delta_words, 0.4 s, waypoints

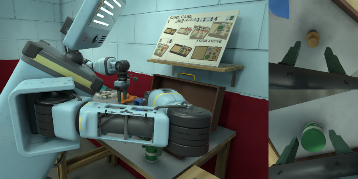R 82 429 700, 0 100 0, -67 0 74, 71. L -67 365 1162, 1 100 0, -46 0 -89, 56. Base. Camera 477, 1 25 97, 100 -3 0

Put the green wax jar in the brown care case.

R right 0 close 10 L right 1 up 1 near 1 cw 1 B500500500
